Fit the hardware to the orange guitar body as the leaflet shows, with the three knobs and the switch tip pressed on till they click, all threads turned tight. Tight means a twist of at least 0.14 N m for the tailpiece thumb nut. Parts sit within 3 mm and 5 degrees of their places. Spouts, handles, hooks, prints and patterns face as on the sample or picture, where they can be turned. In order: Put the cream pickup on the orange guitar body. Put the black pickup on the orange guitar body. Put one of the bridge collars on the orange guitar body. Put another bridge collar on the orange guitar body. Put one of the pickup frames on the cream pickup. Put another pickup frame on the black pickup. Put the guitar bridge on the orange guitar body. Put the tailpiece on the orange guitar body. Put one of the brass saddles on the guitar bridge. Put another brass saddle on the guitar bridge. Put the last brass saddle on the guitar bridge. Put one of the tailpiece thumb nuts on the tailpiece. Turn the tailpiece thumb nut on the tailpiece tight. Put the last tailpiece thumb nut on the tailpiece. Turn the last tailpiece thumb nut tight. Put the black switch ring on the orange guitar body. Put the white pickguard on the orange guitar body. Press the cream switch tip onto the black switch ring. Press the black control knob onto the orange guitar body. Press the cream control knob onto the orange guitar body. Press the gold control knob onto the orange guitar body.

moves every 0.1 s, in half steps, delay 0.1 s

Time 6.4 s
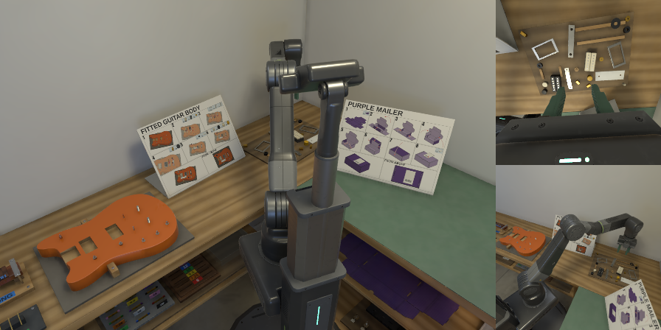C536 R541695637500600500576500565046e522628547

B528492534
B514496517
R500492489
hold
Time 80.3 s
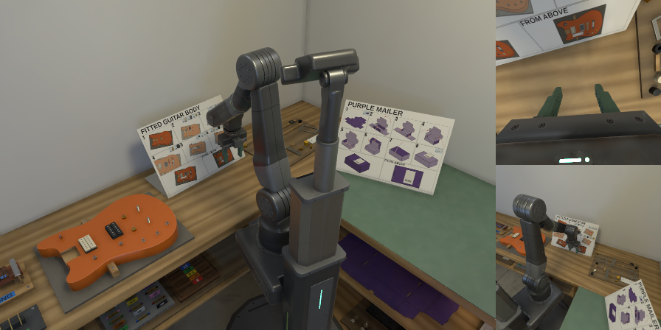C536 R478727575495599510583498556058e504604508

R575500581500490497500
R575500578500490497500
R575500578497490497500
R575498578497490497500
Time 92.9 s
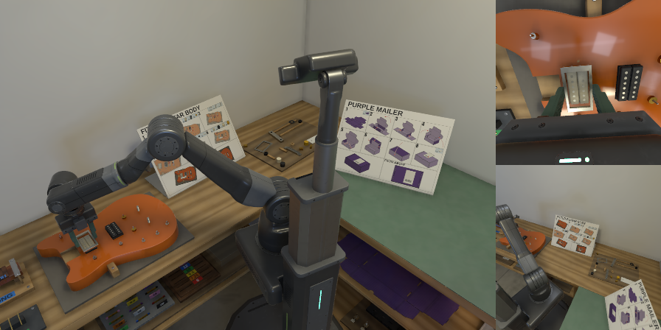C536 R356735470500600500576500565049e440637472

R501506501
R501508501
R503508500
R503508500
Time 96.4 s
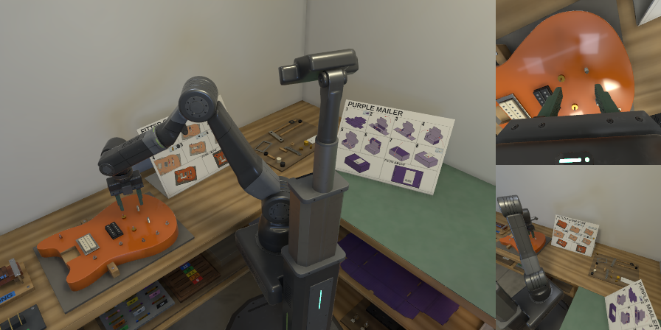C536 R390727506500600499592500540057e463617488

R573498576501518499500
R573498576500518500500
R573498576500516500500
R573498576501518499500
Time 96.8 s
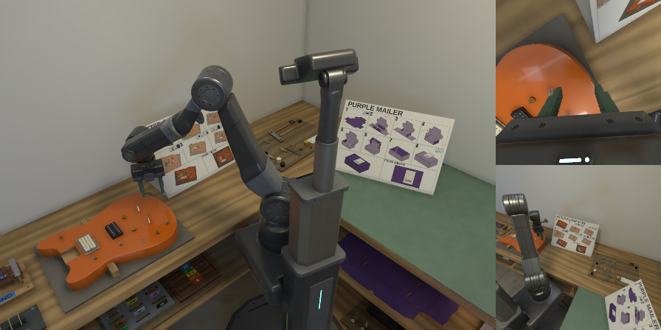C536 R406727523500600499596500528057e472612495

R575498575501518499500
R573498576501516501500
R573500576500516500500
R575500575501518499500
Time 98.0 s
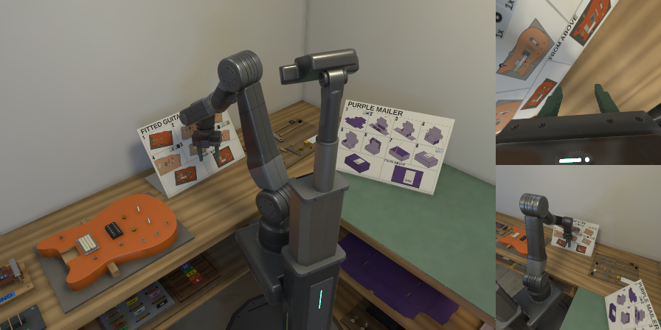C536 R454727573500600499599500488057e491608513

R572500575501518499500
R574498574501516499500
R573498576500516500500
R573498576501518501500
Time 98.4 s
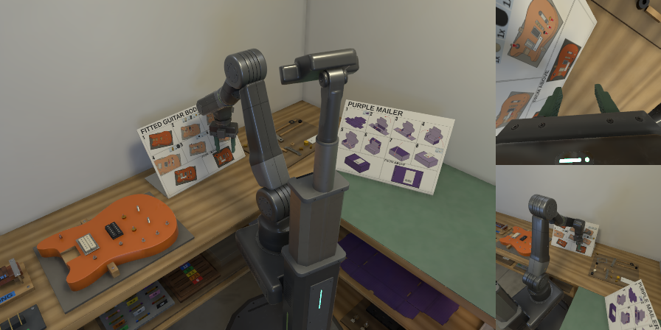C536 R470727590500600499597500476057e494610522

R572500575501518499500
R574498574501518499500
R574500574501516499500
R574498574501516499500
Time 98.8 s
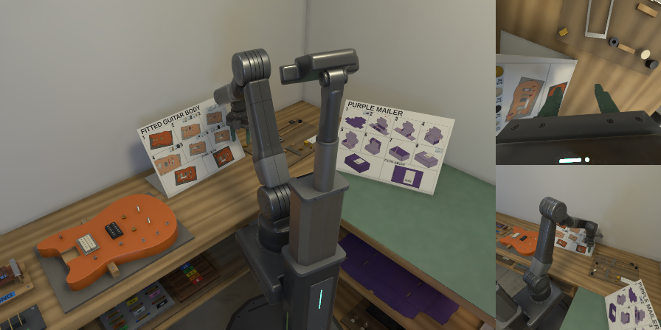C536 R486727607500600500593500462057e498613532

R571504574501518499500
R571518574500518500500
R565536568500516500500
R554550553501512499500
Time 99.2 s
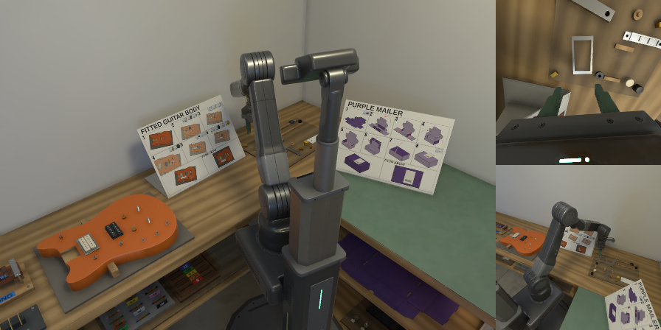C536 R501730623500600499587500451057e503619545

R536552535501508499500
R518538516
R504520504503502500500
hold
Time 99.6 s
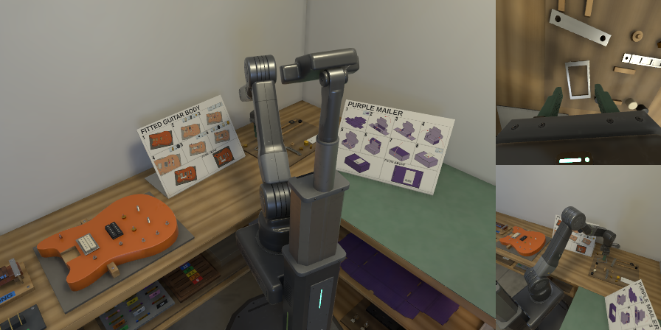C536 R508740630500600499584500446057e506626555

R499500496
hold
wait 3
R497498497
hold
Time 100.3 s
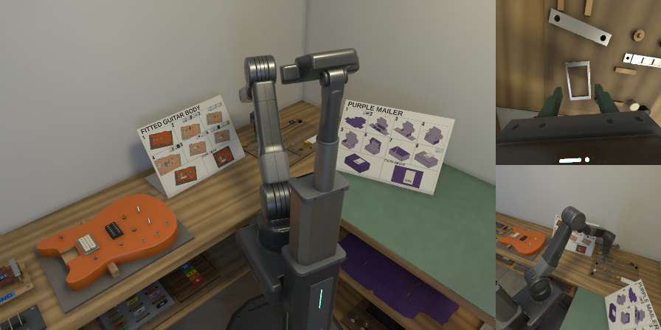C536 R508740630500600500584500446057e505626556

hold
R500498497
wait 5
R500504497
R500510497
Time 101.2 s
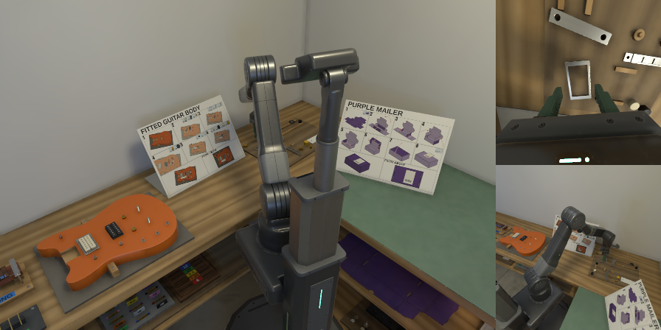C536 R508740630500600500584500446057e505626555

R501520499
R501530499
R501536499
R500536497
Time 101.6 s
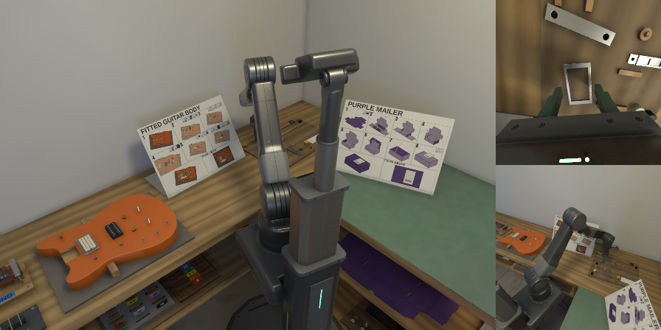C536 R508745630500600500584500446057e505628558

R501524496
R500512497
hold
hold
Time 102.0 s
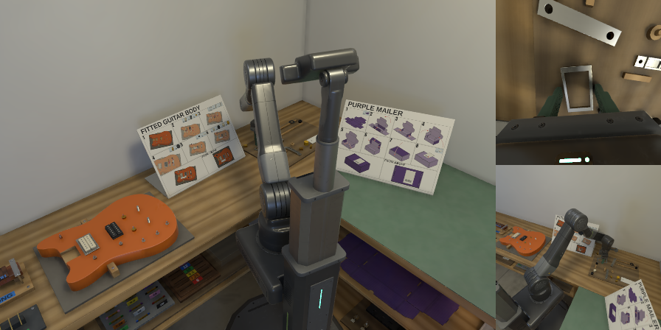C536 R508751630500600500584500446057e505630560

hold
R501498499500500500460
R501498499500500500460
R499498499500500500460
hold
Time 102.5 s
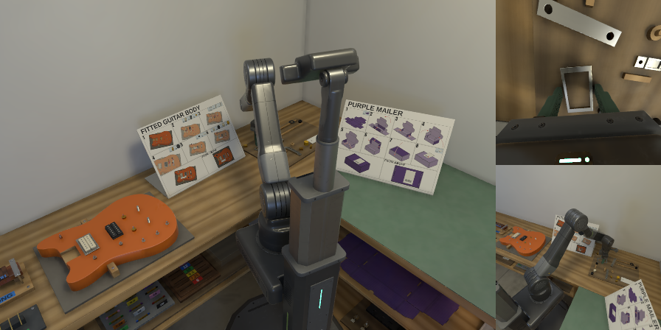C536 R508751630500600500584500446055e505631560

R500498497500500500460
R500498497500500500490
R500492497500500500490
R500482497500500500490
R500458497
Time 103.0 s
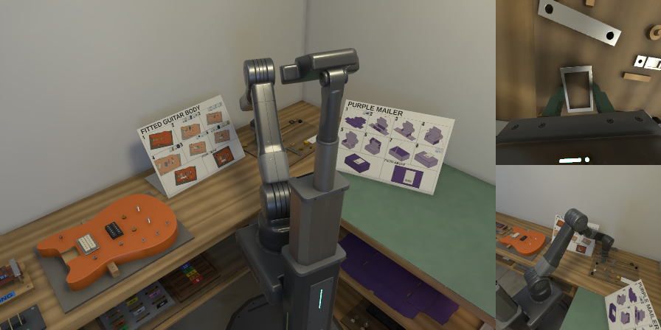C536 R508750630500600500584500446049e505630560

R499430499
R489412488500496500500
R474412470500492500500
R454430450500488500500
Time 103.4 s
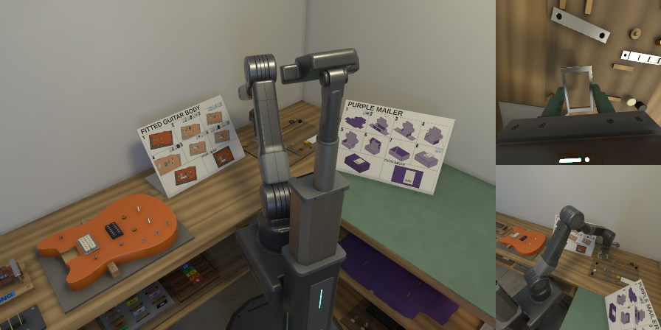C536 R507737629500600500585500447049e505625553

R439460431500484500500
R429484421500480500500
R428494419500480500500
R428498419499480501500
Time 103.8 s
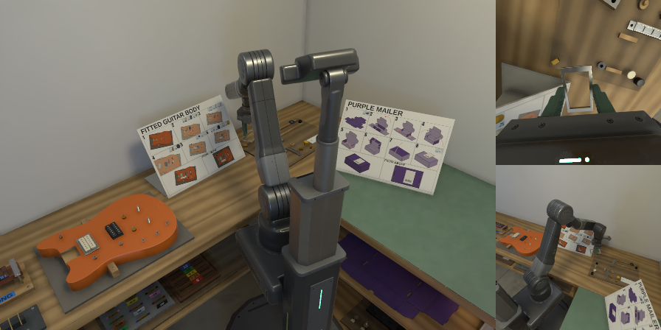C536 R493727613500600501591500459049e502616539

R427498421499480501500
R427498418500480500500
R428500419500480500500
R428500419499482501500
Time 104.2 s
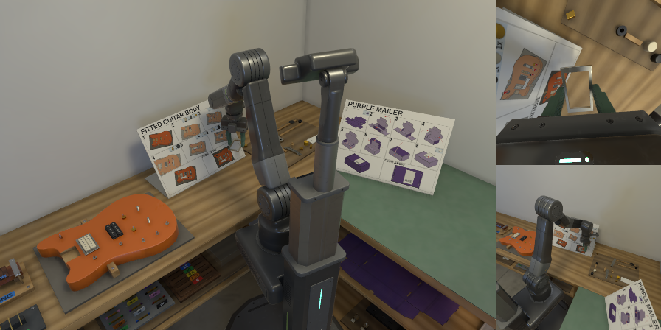C536 R477727596501600501596500473049e497611527

R428498419499482501500
R428498419499480501500
R428500419500480500500
R429500421500480500500
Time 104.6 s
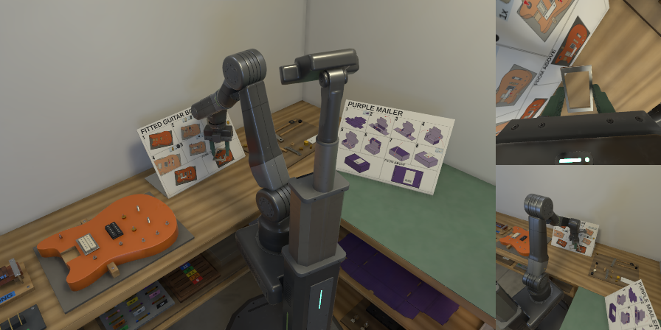C536 R461727579500600500599500488049e494609517

R429498421499480501500
R429498421499480501500
R427500421499480501500
R427500421499480501500
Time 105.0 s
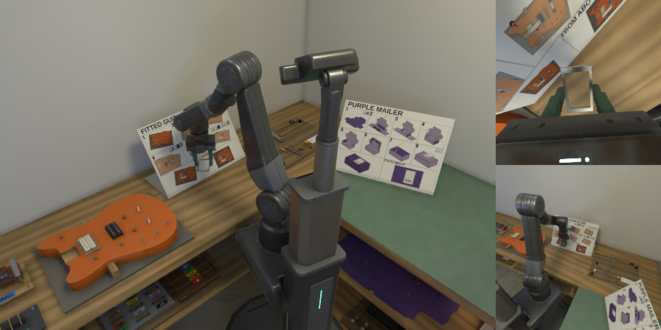C536 R445727561501600501600499503049e490607509

R429500421499480501500
R429498421499480501500
R427498421499480501500
R427500421500480500500
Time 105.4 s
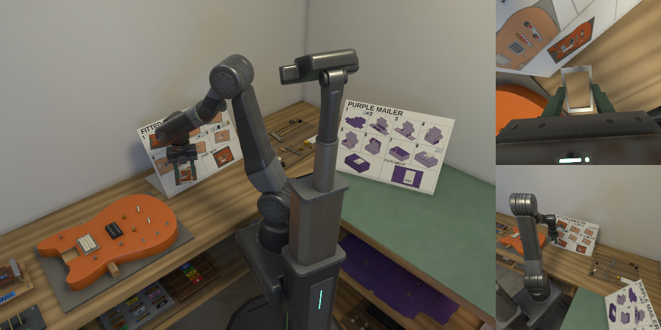C536 R429727544500600500598500518049e485608503

R428500422500482500500
R428498422499480501500
R429500421499480501500
R429500421499480501500
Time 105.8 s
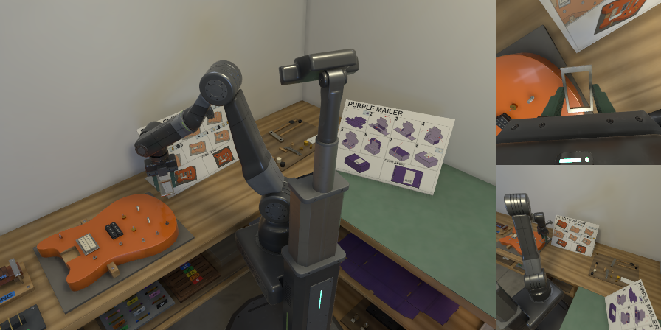C536 R412727526501600500594499533049e478610497

R428498422499480501500
R429498424499480501500
R431500422499480501500
R429500421500480500500
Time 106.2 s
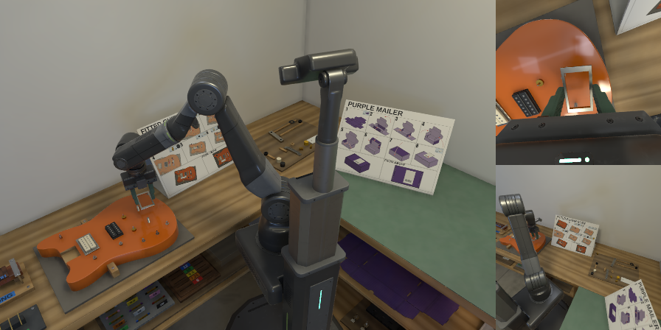C536 R396727509500600500588500547049e469613491

R429498421500480500500
R431506425499482501500
R435522429499482501500
R450532442499486501500
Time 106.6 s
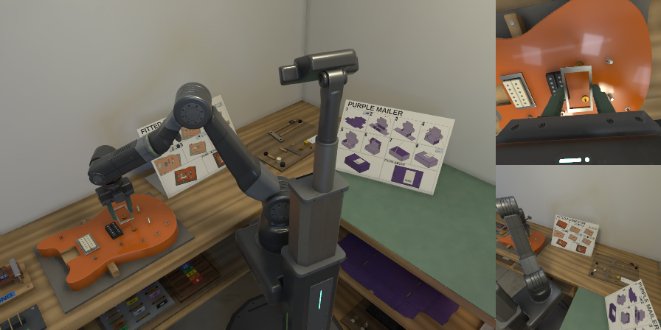C536 R380729492501600500580499559049e459619483

R468532464499492501500
R486522486499496501500
hold
R503500500
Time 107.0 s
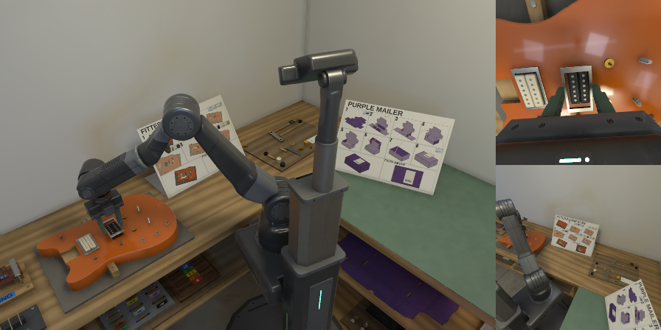C536 R374735485500600500577500564049e451625479

R503498500
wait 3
R504498501
hold
R503498503
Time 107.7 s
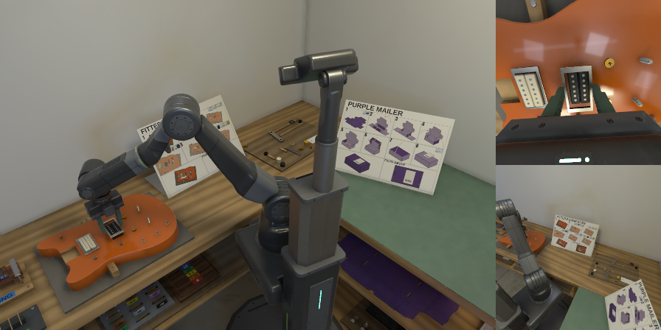C536 R374735485500600500577500564049e451625479

hold
hold
hold
R501502501
R501506501
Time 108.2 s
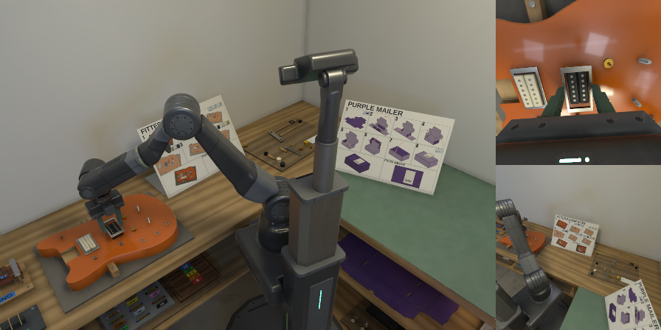C536 R374735485500600500577500564049e452625479

R501508501
R501508501
R501508501
R503508500
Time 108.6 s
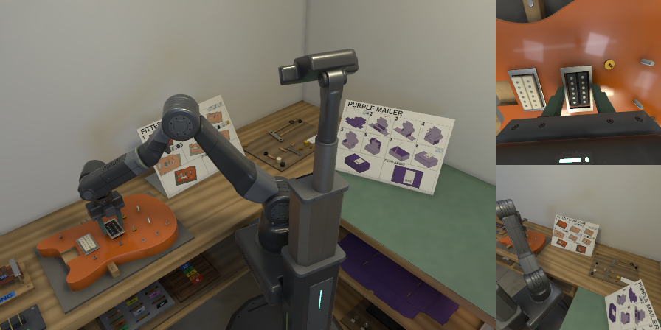C536 R374737486500600500577500564049e451626479

R503508500
R501506499
R500506500
R501506501
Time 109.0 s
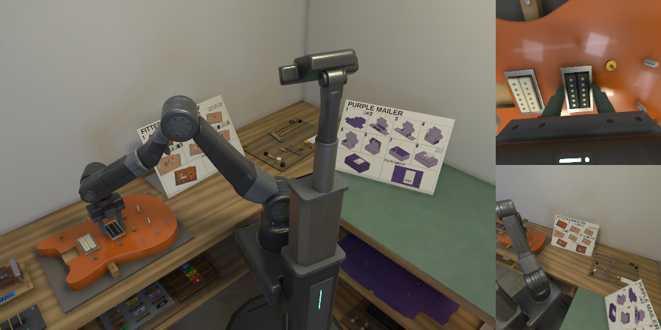C536 R374739486500600500577500564049e450626479

R503504500
R503502500
hold
hold
R501498501
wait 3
R503498500500500500510
R501498499500500500508
hold
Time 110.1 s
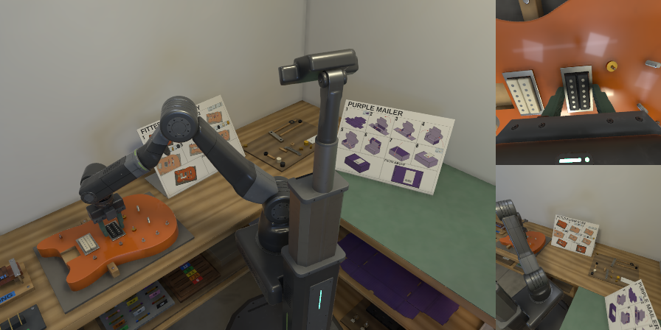C536 R374739486500600500577500564049e449627479

hold
hold
hold
R501494501
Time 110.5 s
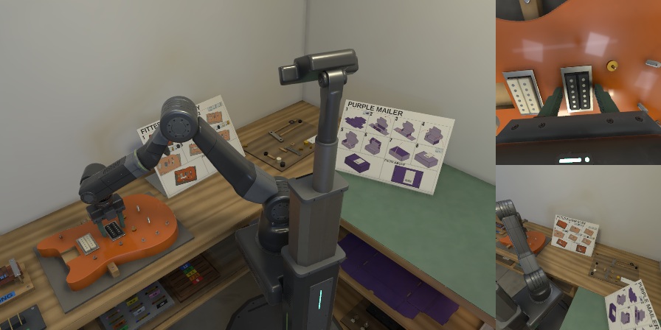C536 R374739485500600500577500564057e449627479

R501478501
R504460501
R504444501
R510446507
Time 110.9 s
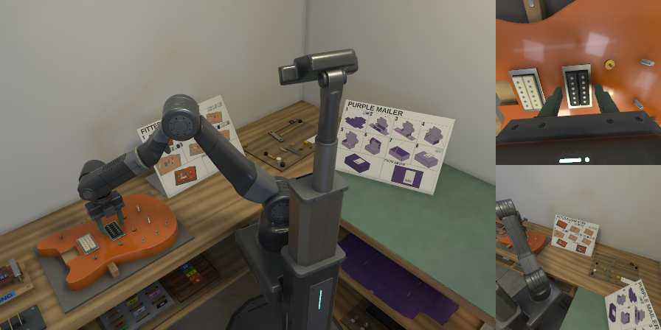C536 R374735486500600500577500564057e451625479

R528468520
R549490536
R568498554500498500500
R579498562500498500468
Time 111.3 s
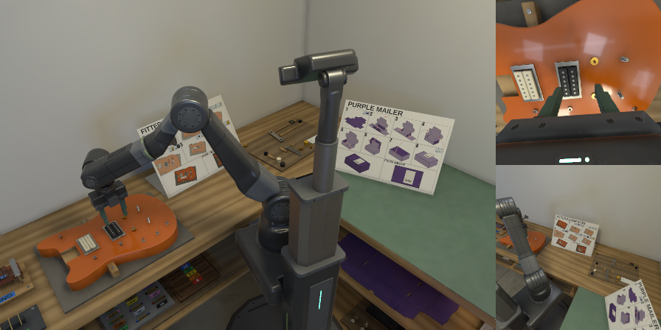C536 R380728490500600500577500564057e458620482

R586498567
R586498567
R585498568501498499500
R584500567
